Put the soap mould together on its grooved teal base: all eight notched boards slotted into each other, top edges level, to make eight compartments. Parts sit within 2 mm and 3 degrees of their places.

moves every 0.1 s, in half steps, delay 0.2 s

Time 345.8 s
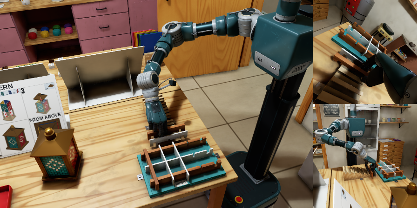C541 R502702441501600501531501405011t515533624i524559626m506559625r490540566l479539559e520636537

Rt501508497i499496498m500498498r500500499l500501499e498494498
Rt502515495i498493497m500495497r500500497l501500497
R502496500t502519493i498491496m499492496l501501497
R502490500t502517494r500500497
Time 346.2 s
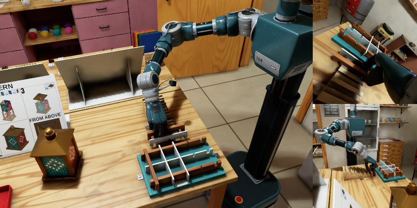C541 R502702441501600501531501405008t515534624i524558625m506558625r490540565l478539559e520636537

R502478500i498490497r500500497l501501498
R506468500l500500498
R514454494r500500497l500500498
R524444488502502500500
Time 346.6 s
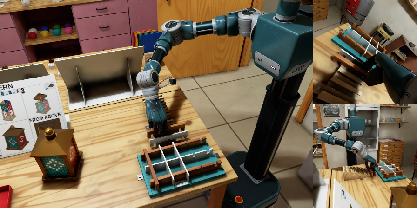C541 R502699441501600501531501405007t515535624i523558626m505557625r490540561l479540555e520635537

R538454481502518502500t502517494m500493497r500501497l500501498
R555476473500536502500
R561488471500548500500
R559492473498552500500r500501498l500501498
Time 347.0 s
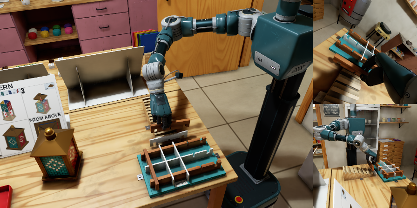C541 R507690438500600502522502402007t515535624i523557626m506557625r490541558l478541553e519630538

R559494471498554502500
R561494471500558502500
R561492469500560502500r500502499
R561494469498562502500
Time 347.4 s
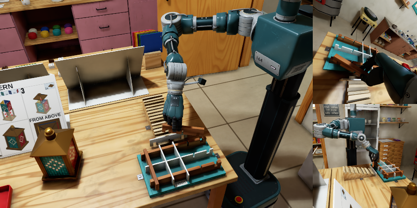C541 R519689432499600502483502401007t515535624i523557626m506557625r490542556l478542551e518625538

R561494467498564502500
R561494467498566502500
R561494467498566502500
R563496469500564502500
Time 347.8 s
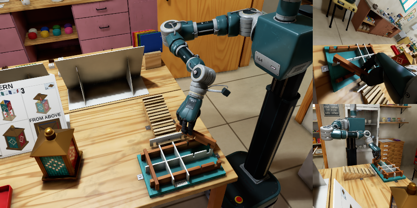C541 R532687425498600501440500420007t515535624i523557626m506557625r490543556l478542551e517630525

R555500473500560502500e524522392
R540504479500554502500e528518409
R526508488502542500500
R514508494502526500500
